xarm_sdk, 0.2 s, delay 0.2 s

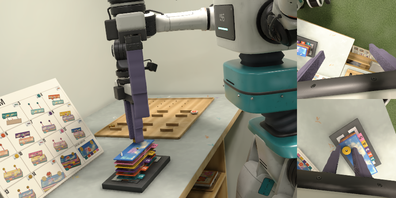R 438 30 97, 0 0 -100, -36 93 0, 33. L 426 397 290, 0 0 -100, 0 100 0, 128. Base. Camera 447 1102 462, -5 -97 -23, -99 8 -11
right.set_servo_cartesian([438.4, 30.4, 96.5, -180.0, 0.0, -158.6])
right.set_gripper_position(220)
left.set_servo_cartesian([426.4, 397.1, 290.2, 180.0, 0.0, -180.0])
left.set_gripper_position(850)
base.move(0.0, 0.0, 0.0)

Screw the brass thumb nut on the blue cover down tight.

right.set_servo_cartesian([438.3, 30.5, 95.5, -180.0, 0.0, -191.0])
right.set_gripper_position(80)
base.move(-0.2, 0.0, 0.0)
